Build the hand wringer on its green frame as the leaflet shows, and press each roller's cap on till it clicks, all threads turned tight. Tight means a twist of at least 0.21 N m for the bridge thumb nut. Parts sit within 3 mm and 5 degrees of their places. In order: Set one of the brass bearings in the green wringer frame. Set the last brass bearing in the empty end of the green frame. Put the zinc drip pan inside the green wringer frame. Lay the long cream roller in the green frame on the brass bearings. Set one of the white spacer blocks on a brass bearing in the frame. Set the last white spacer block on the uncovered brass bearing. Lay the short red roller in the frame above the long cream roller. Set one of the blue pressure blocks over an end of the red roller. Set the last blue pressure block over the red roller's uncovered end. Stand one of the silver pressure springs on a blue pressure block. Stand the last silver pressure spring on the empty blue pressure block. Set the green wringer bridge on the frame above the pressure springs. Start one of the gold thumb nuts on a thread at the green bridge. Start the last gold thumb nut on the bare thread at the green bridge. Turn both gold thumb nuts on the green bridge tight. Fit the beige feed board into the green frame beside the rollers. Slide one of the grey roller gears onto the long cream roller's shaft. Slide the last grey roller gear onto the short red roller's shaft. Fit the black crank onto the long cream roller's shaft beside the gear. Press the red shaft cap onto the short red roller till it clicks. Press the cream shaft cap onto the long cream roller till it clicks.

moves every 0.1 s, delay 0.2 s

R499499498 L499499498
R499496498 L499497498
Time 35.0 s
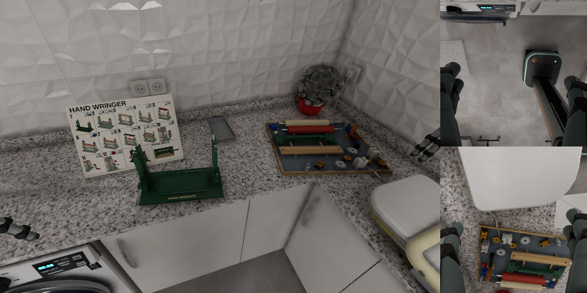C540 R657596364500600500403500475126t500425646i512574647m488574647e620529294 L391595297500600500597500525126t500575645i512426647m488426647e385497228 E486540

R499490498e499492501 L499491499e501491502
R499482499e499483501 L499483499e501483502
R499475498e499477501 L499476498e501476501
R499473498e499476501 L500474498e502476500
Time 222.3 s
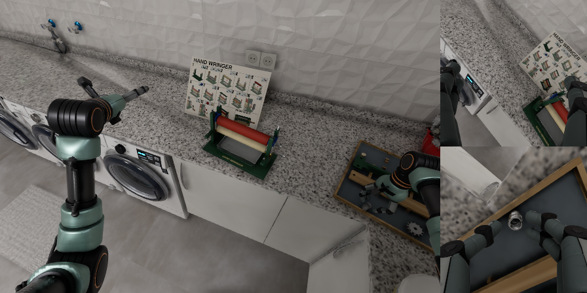C548 R639678338495600498467500594030t500476646i512523647m488523647e612607266 L429593380493549587587460529126t500575645i512426647m488426647e426623275 E500549

hold
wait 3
R498498499
hold
hold
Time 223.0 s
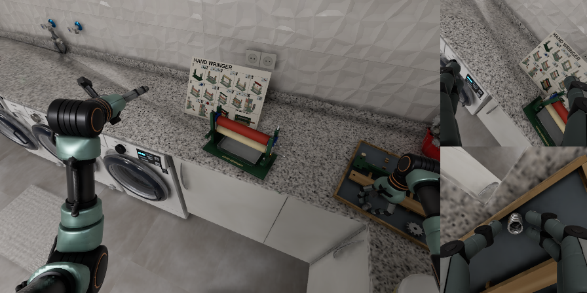C548 R639678338496600498467500594030t500476646i512523647m488523647e611607266 L429593380493549587587460529126t500575645i512426647m488426647e426623275 E500549

hold
Rt500506500i500495500m500495500
hold
Ri500495500m500495500
Rt500506500i500495500m500495500
Rt500505500i500495500m500495500
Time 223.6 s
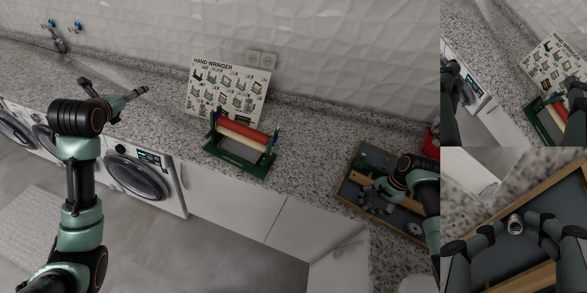C548 R639678338495600498467500594020t500481646i512519647m488519647e611607266 L429593380493549587587460529126t500575645i512426647m488426647e426623275 E500549

Rt500505500i500495500m500495500
Rt500501500i500495500m500499500
Rt500503499i500499499m500498499
Rt500507497i500497498m500495498
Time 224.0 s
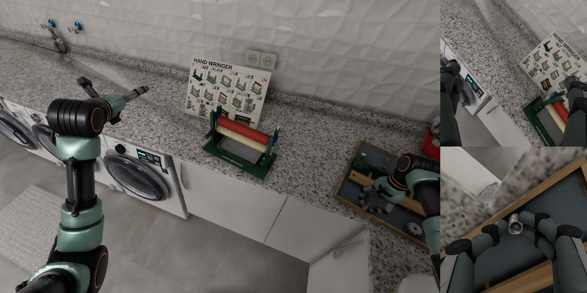C548 R639678338495600498467500594013t500485646i512514647m488516647e611607266 L429593380493549587587460529126t500575645i512426647m488426647e426623275 E500549

Rt500509496i500497498m500493497
R499494499t500508497i500496499
R499485499i500496499
R498474500501502500500
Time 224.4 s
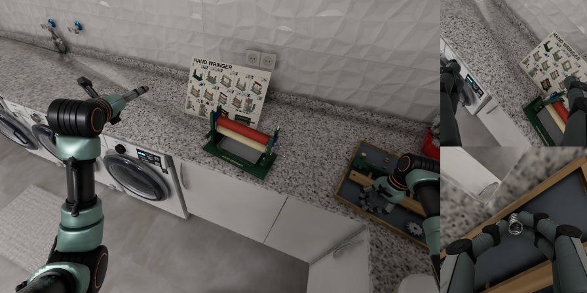C548 R639678338495600498467500594011t500486645i512513646m488516647e611607266 L429593380493549587587460529126t500575645i512426647m488426647e426623275 E500549

R495465503501505500500
R485464514500514501500
R472472529501528502500
R461479542501538502500
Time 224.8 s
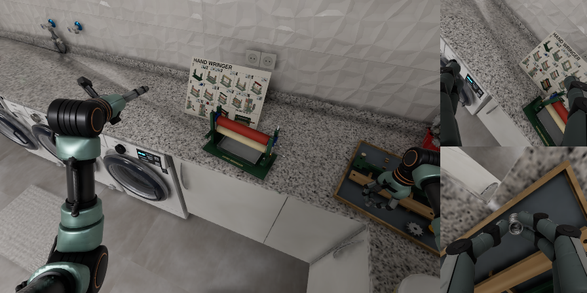C548 R636666341495600499475500597011t500486645i512513646m488516647e614605266 L429593380493549587587460529126t500575645i512426647m488426647e426623276 E500549

R458482545501541502500
R457480543501541502500t500508497i500495498m500492498
R458478539501539502500t500509496i500494498m500491497
R460476535501536502500
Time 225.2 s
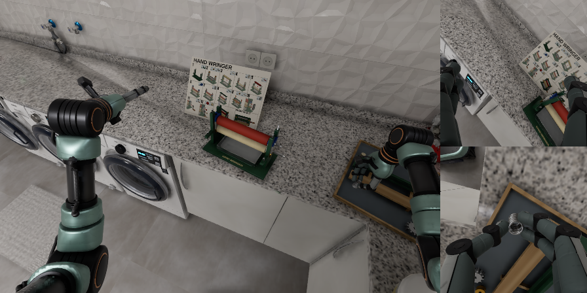C548 R622659357493600504524498597011t500486645i512513646m488516647e603606279 L429593380493549587587460529126t500575645i512426647m488426647e426622275 E500549

R458473535501536503500
R458472533501535503500
R458471532500534502500i500494498
R458470529500533502500
